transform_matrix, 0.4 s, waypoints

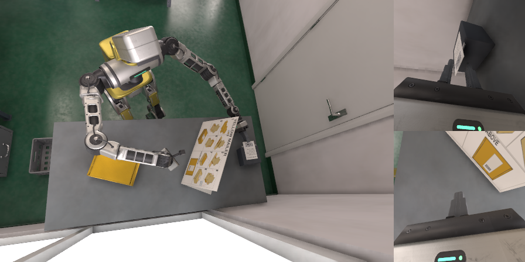R 537 -93 122, -1 34 -94, 100 2 0, 0. L 721 358 77, 97 -19 -16, -15 2 -99, 28. Base. Camera 637 -280 1268, -12 33 -94, 61 77 19
right matrix: -0.018 1.000 -0.005 0.537 0.939 0.018 0.343 -0.093 0.343 0.001 -0.939 0.122; gripper: 0.000
left matrix: -0.188 -0.154 0.970 0.721 -0.982 0.025 -0.186 0.358 0.005 -0.988 -0.156 0.077; gripper: 0.028
base: 0.000 0.000 0.000

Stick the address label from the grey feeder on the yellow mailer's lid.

right matrix: -0.020 1.000 -0.006 0.537 0.939 0.021 0.344 -0.093 0.344 0.001 -0.939 0.122
left matrix: -0.186 -0.155 0.970 0.733 -0.983 0.027 -0.184 0.356 0.002 -0.988 -0.157 0.079; gripper: 0.000
